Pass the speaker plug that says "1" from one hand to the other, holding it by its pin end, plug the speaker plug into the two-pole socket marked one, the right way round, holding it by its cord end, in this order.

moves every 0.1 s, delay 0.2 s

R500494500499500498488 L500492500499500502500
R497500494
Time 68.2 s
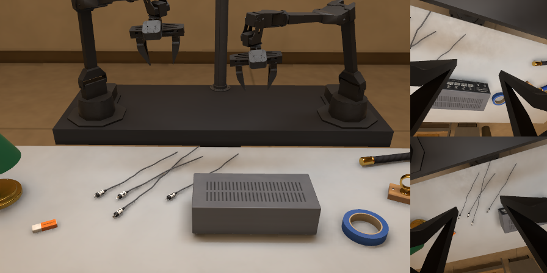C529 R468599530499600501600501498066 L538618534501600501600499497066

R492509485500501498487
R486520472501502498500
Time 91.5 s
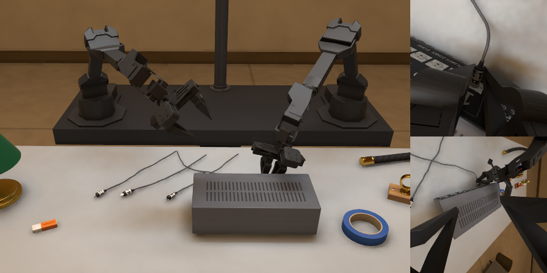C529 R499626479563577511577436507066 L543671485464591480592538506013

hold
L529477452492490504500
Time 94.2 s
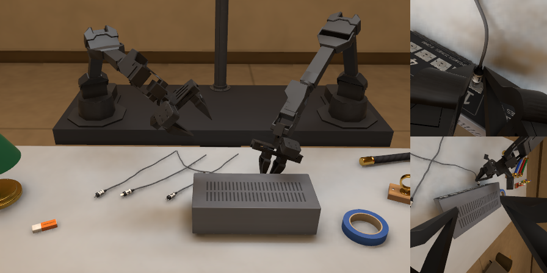C529 R499626479563577511577436507066 L542670486463585462591542504013

hold
L499486495498502501500
L501490493499504500500
L503491490500505500500
L504490488500504502500
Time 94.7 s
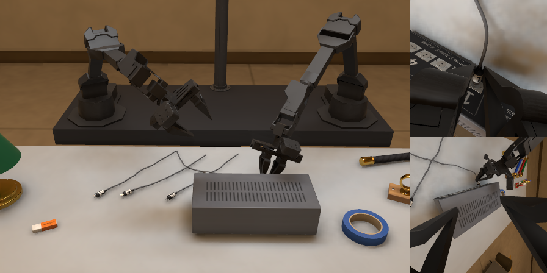C529 R499625479563577511577436507066 L543670487463585462591542503013

L505490485
L506489484499501503500
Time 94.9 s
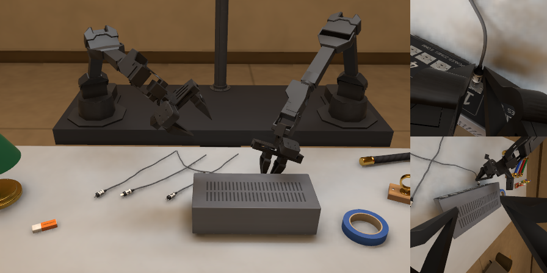C529 R499625479563577511577436507066 L543670487462585464592540499013

L507489482
L508488481498499502500
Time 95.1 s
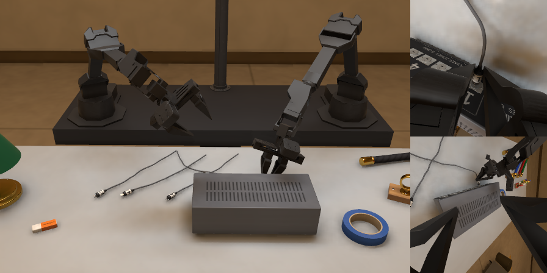C529 R499625479563577511577436507066 L543670486461586466591540497013

hold
L507489481
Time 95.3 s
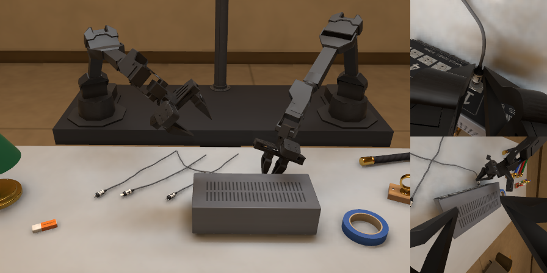C529 R499625479563577511577436507066 L544670486460586467591541496013

hold
hold
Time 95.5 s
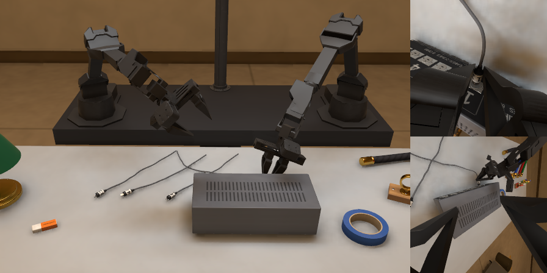C529 R499625479563577511577436507066 L544670486460586468591541495013

L513487474496495502500
L519485468494493502500
L524483461493491503500
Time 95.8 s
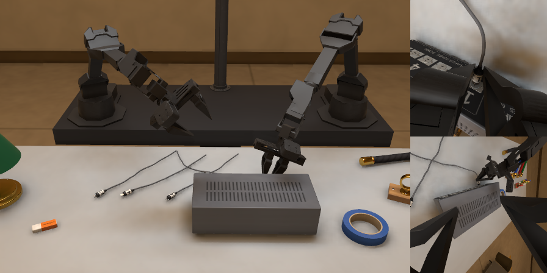C529 R499625479563577511577436507066 L544670486460586468591541495013

L528481456493490503500
L531480453493489503500
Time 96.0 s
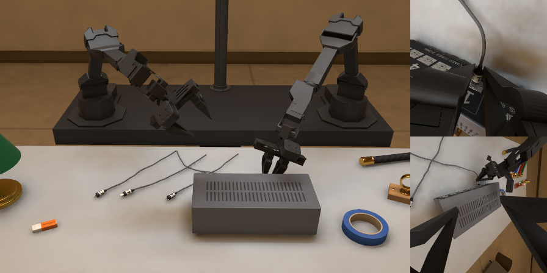C529 R499625479563577511577436507066 L544670486460586468591540495013

L533479451
L533479450
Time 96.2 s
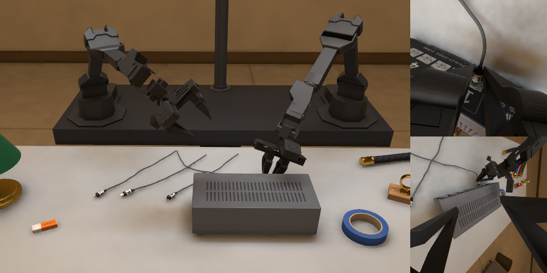C529 R499625479563577511577436507066 L544670485460586467591540495013

L533479450
hold
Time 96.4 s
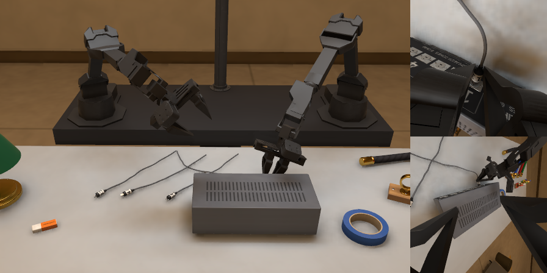C529 R499625479563577511577436507066 L544670485461586467591540496013

hold
L534478448492489503500
L535478446492488503500
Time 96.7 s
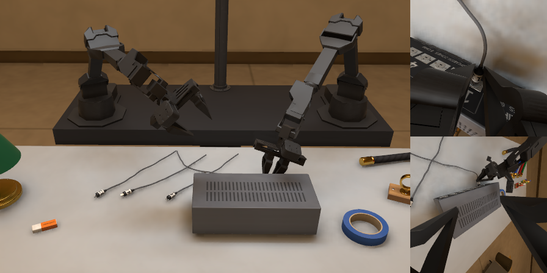C529 R499625479563577511577436507066 L544670485461586468592540496013

L536478445
L537478445492488503500
hold
